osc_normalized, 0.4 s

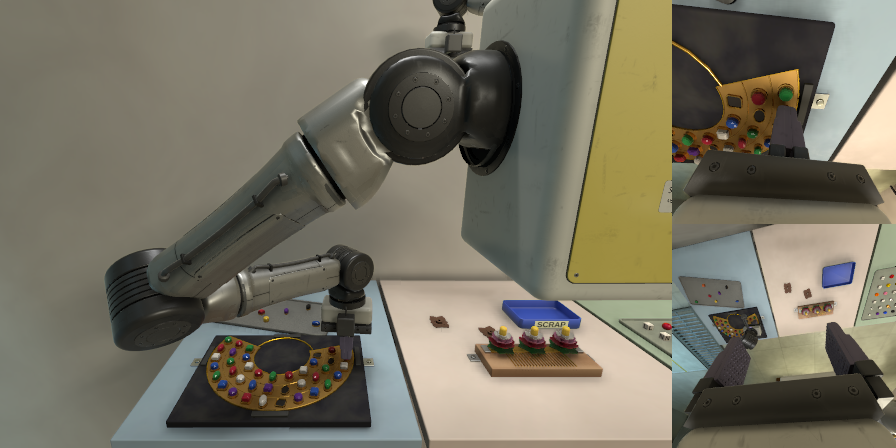R 525 46 569, 0 0 -100, 0 -100 0, 94. L 268 281 41, 0 0 -100, -11 -99 0, 0. Camera -340 317 456, 97 -2 -25, -2 -100 1

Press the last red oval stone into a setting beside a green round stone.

[0.000, 0.000, 0.000, 0.000, 0.000, 0.000, -1.00, 0.002, 0.000, -0.087, 0.000, 0.000, 0.000, 1.00]
